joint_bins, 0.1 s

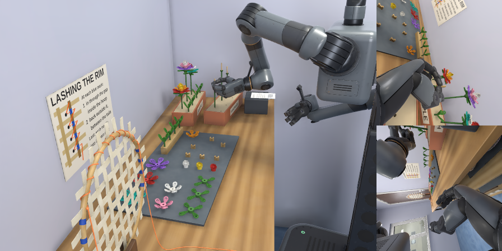R joints -43 15 -10 111 -75 83 -160, 217 -57 941, -34 83 44, 64 55 -53, 50, tips 17 13 124, 27 79 125, 6 80 125, -16 80 121. L joints 112 15 -117 98 -136 96 69, 578 4 1041, 97 -22 4, -22 -90 38, 0, tips 17 -37 108, 24 -50 110, 6 -44 68, -13 -42 60. Torso joints 683. Base. Camera -25 1328 1491, 45 -79 -41, -88 -47 -5

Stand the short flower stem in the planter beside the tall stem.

128 128 128 128 128 128 128 134 128 128 128 128 128 128 128 128 128 128 128 128 128 128 128 128 128 128 128 1 128 128 128 128 128 128 128 128 128 128 128 128 128 128 128 128
